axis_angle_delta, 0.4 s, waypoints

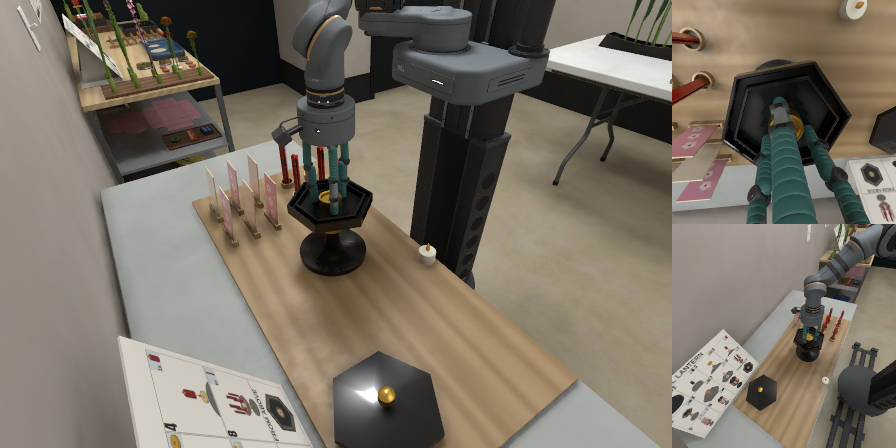R 504 187 160, 0 0 -100, -67 75 0, 52. Base. Camera 809 723 594, -39 -67 -63, -85 53 -3

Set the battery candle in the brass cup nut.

position: -1.3 0.8 3.0; rotation: 0.02 0.03 1.00 4.6; gripper: 5.5
base: 0.0 0.0 0.0
